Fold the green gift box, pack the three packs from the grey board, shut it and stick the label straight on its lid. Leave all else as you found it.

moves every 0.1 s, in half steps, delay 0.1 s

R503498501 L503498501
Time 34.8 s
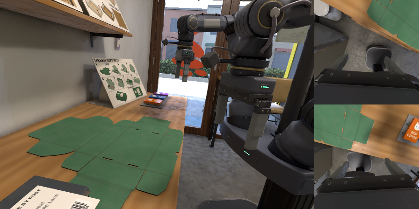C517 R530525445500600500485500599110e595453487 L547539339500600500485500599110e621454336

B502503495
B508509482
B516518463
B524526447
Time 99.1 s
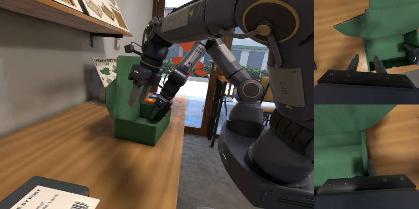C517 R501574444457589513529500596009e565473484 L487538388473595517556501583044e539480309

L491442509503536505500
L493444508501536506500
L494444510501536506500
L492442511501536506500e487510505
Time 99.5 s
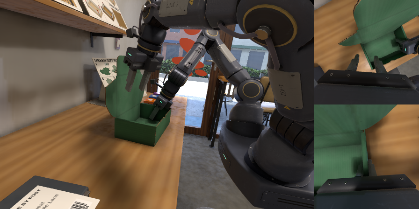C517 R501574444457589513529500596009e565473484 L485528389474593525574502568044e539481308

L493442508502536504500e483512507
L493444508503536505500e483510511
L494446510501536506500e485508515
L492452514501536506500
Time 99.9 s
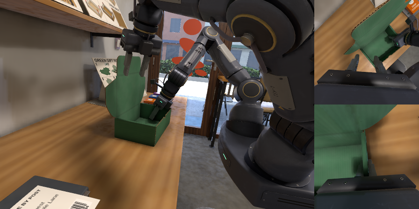C517 R501574444457589513529500596009e565473484 L483515391479592533590505543044e536483310

L488460516501536506500
L486468517501536506500
L484474520501536506500
L483482523501536506500
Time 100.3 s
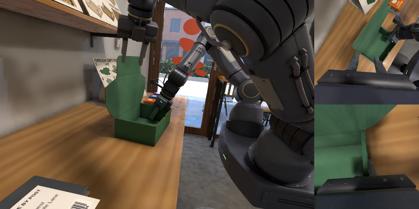C517 R501574444457589513529500596009e565473484 L481507394484591538597508522044e533485314

L483484523503536505500
L483484523503536505500
L483484523501536506500
L483484523501536506500
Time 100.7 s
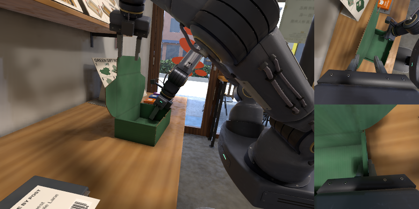C517 R501574444457589513529500596009e565473484 L477503399492590543599512493044e526488323

L483484523501536506500e477512554
L488506525500526504500e478518539
L495538532501514502500
L499552528
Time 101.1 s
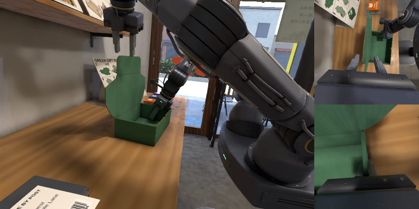C517 R501574444457589513529500596009e565473484 L474503404499589545595515472044e522491331

L501546522
L502526515
hold
hold
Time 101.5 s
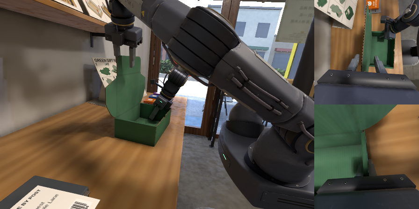C517 R501574444457589513529500596009e565473484 L473511408499589545595515471044e521494330

L502500499
hold
L502500499500500500460
L502498499500500500460
L502498499500500500460
hold
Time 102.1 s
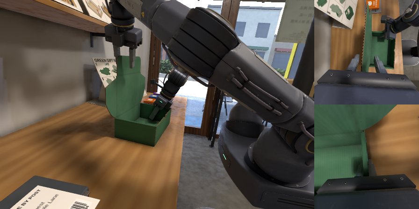C517 R501574444457589513529500596009e565473484 L473511408499589545595515471044e521494330

L501500502
L501500502500500500467
hold
hold
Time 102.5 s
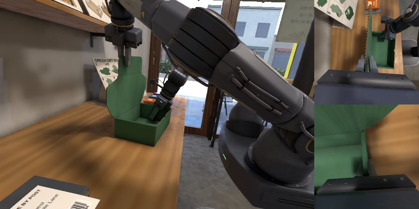C517 R501574444457589513529500596009e565473484 L473511408499589545595515471003e521494330

hold
hold
hold
hold
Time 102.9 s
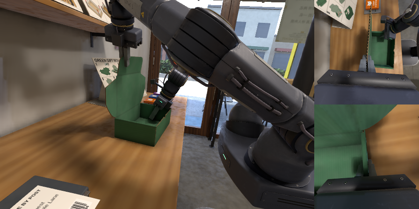C517 R501574444457589513529500596009e565473484 L473511408500589545595515471002e520494330

L500498500500498504500
L502500499502498512500
L502500499505500518500
L502502499505500522500
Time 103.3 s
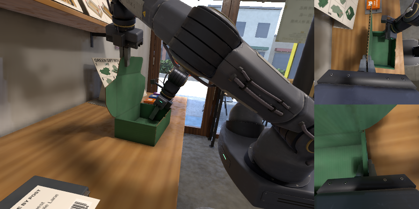C517 R501574444457589513529500596009e565473484 L474511408494588547594521472002e522494327

L500502500506500524500e510504460
L500504500508500532500
L498504501510498538500
L498506501512498542500
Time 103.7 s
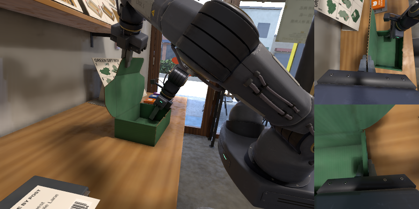C517 R501574444457589513529500596009e565473484 L474512408481584551589537473002e523494320

L496508502513498543500e523510442
L498510501512500542500
L498510501512500542500
L496512502511500540500
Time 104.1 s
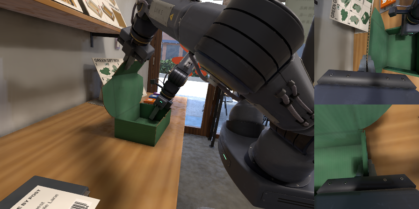C517 R501574444457589513529500596009e565473484 L473513408458570558574563478002e528496308

L496512502511498540500
L494514501511498540500e518512467
L494514501511498540500e512516473
L492516502511500540500e504528477
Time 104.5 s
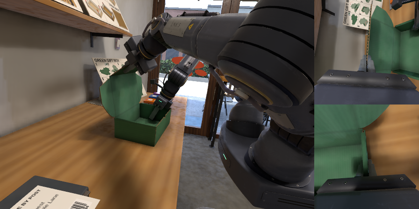C517 R501574444457590513529500596009e565473484 L473516408440550563553584484002e533497300

L492518502510500538500e491548480
L492518502512500539500
L493516504510500535500
L495510503506500519500
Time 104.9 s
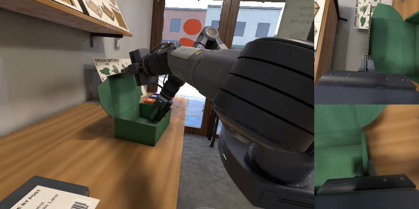C517 R501574444457590512529500596009e565473484 L472519409429525566526596492002e532507295

L498504501501500502500
L510494497495500482500
L523488492491500471500
L529484491489500463500
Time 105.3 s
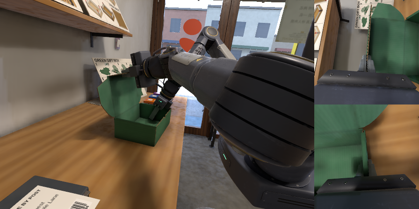C517 R500574444457589513529500596009e565473484 L474518408431530566532594490002e534504294

L529486491489498463500
L526486490489498463500
L523488492489498467500
L513494495494498481500
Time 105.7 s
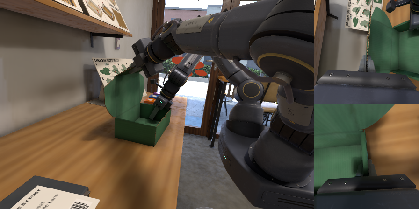C517 R500574444457589513529500596009e565473484 L479515407442552563555582483002e540491297

hold
L502500499
hold
R499514503502500504540 L500500500497498499538
R500510504502500504540
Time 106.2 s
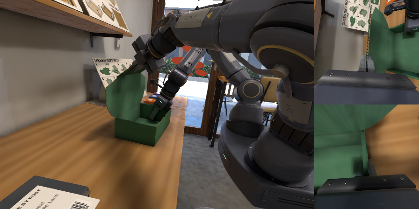C517 R500574444457589513529500596009e565473484 L480515406443554562557580483002e540490297

R502506504502500504540
R502504504500500504540
R501502502500500504540 L504498503501500502500
R501500502502500504540
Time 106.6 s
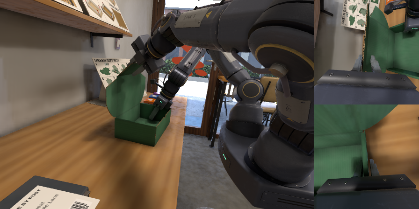C517 R500574444457589513529500596026e565473484 L479515406443555561558580483032e540490297

R501500502502500504540 L503498501
R501500502502500504540
R505490502500500500540 L508492493499500498500
R512450498497500490540 L527470471497500495500e522496481
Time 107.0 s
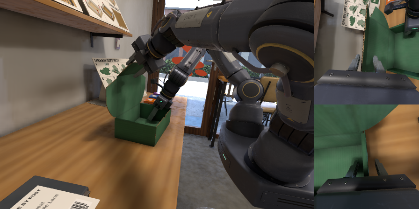C517 R500573444456589513529500596049e565473484 L480515406443554562557580483040e540490297

R521410497495500482540 L542452447495500487500e535496469
R531396506493500479540 L533468436495500478500e526506469
R537412525494500481540 L509498438492500470500e505518481
R534434554497500490528 L497514440491500466500e493524488
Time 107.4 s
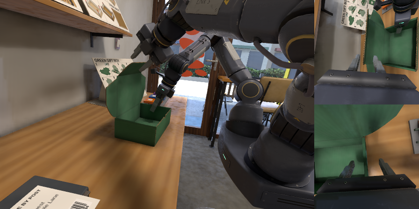C517 R504559445465593511529500596082e575467486 L485508398448560560564575481040e546490292

R533454580500500500500 L496514438490500465500
R525476596501500506500 L500512438491502466500
R513490602501498506500 L498512439491502466500
R497506607502498504500 L491520443489500467500
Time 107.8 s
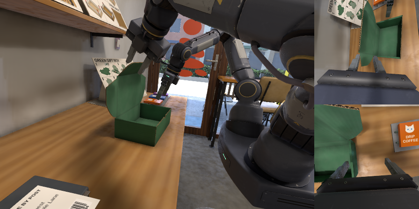C517 R511549462467594510529500596110e595461488 L485511383467576556581553476040e545494290

R484516607 L483526452489500467500
R479524607e496522534 L472538463491500466500
R477524607501498502500e493528541 L466546471491500466500
R476526605 L461552478489500467500
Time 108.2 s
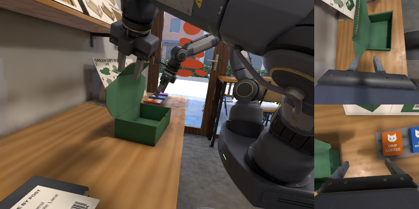C517 R508552481466594510528500596110e596463492 L481516375484585551590533473040e541496292

R477526607 L457554480489500467500
R477526607500500500500 L454556480489500467500e440534556
R479522598500498500500 L458550482491500471500e444536556
R488514561 L475532488495500482500
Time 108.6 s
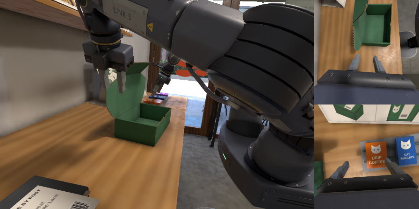C517 R502557503466593509527500596110e594470500 L472527370505589545595509471040e530501302

L495510496497498495500
hold
hold
L500498500500500500500
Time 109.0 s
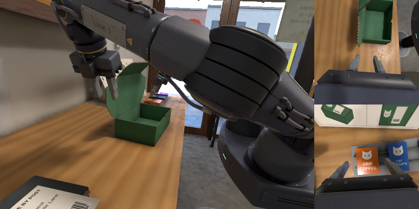C517 R501559511466593509526500597110e593473504 L469532369512590542596500472040e526504306

hold
hold
R501498497
hold
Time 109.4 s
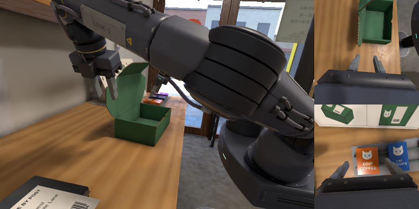C517 R501559511466593509526500597110e593473504 L469532369512590542596500471040e526504306

hold
hold
R504532503500502500500
R503562505
R502564504
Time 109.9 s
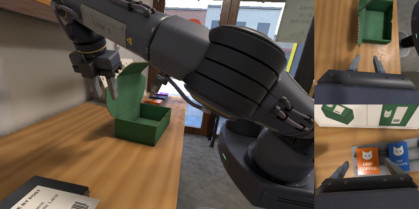C517 R501561511466593509526500596110e592473504 L469531369512590542596500471040e526504306

R500538500
R504520498
R504510498
hold
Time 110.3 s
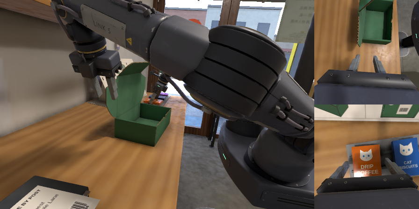C517 R501571511466593509527500596110e589477506 L469532369512590542596500471040e526504306

hold
hold
R502498499500500500470
hold
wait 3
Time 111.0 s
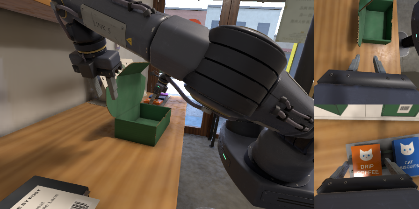C517 R501571511466594509527500596103e589477506 L469532369512590542596500471040e526504306

hold
hold
hold
R502492499500500500495
R502478499e507498501
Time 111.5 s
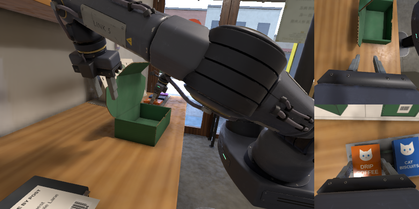C517 R501571511466594509527500596084e589477506 L469532369512590542596500471040e526504306

R503452496e517488493
R504424491e524474482
R508420473501502502500e524466473
R514434447
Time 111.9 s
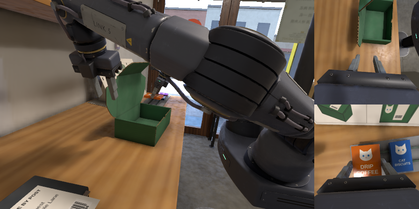C517 R501559509466593510527500596084e593472503 L469531369512590542596500471040e526504306

R520456420
R525472404
R527480396
R528482393499502498500
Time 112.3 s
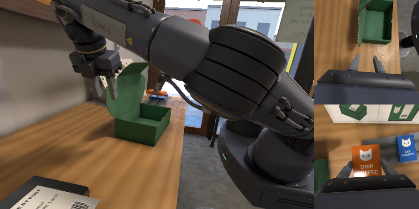C517 R506552490465593510528500596083e597464494 L469532369512590542596500471040e526504306

R526482394
R525482392
R518484396e489494483
R507488393e470502491
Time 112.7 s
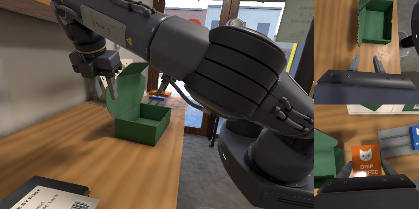C517 R510549471466593511529500596083e597461489 L469532369512590542596500471040e526504306

R492494395e447510495
R479496395e426516491
R468500397e414520486
R463502397e409524475
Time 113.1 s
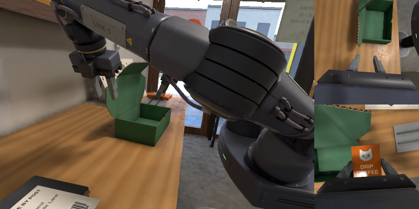C517 R507548447466594511529500596083e583463486 L469532369512590542596500471040e525504306

R463504397e410526465
R463506397e411526455
R464512399e414528447
R465520403e420532442
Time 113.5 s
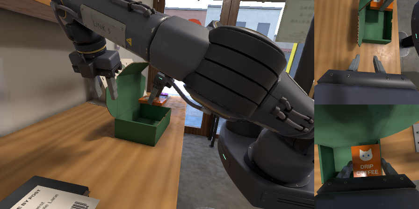C517 R499549426466594511529499596083e565468477 L469531369512590542596500472040e526504306

R473520421e437528448 L503500501
R488510461499500503500e469514474
hold
hold
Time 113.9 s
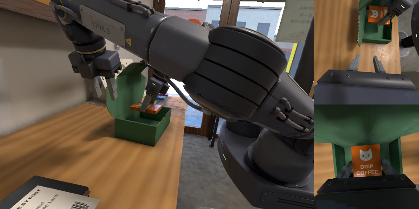C517 R495552415466593511529500596083e557472470 L469532369512590543596500471040e526504306

hold
hold
hold
R503498505
hold
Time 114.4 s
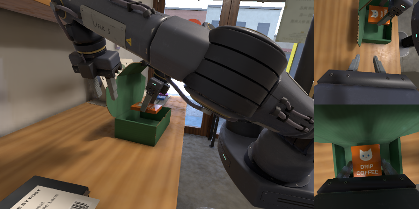C517 R495552416466593510529500596083e558472471 L469532369512590543596500472040e526504306

hold
hold
R500536500
R500574500
